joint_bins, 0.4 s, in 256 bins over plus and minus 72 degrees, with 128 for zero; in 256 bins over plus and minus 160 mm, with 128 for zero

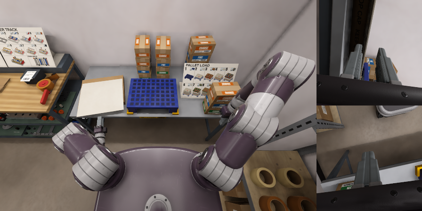R joints 36 47 0 113 0 31 -35, 333 -383 231, -16 12 -98, 3 99 11, 0. L joints 52 99 57 17 -42 -84 -85, 440 437 56, 98 19 0, 0 0 100, 28. Torso joints 780. Base. Head 0 58. Camera 11 0 942, 53 0 -85, 0 -100 0

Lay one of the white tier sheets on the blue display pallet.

128 128 127 128 128 128 128 0 121 135 115 128 135 134 131 76 128 128 128 128 128 128
